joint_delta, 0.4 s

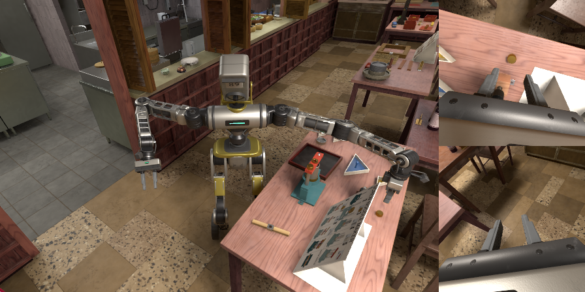R joints 72 112 -80 131 -103 32 18, 393 -402 185, 76 13 -64, 17 -99 0, 38. L joints 74 69 -60 45 -105 97 29, 419 639 130, 0 0 -100, 83 -57 0, 50. Torso joints 379. Base. Camera 1198 -13 1009, -80 -6 -60, -3 100 -6

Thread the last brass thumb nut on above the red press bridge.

R497503515501515509493500 L514500492499499507499500 T457 B500500500
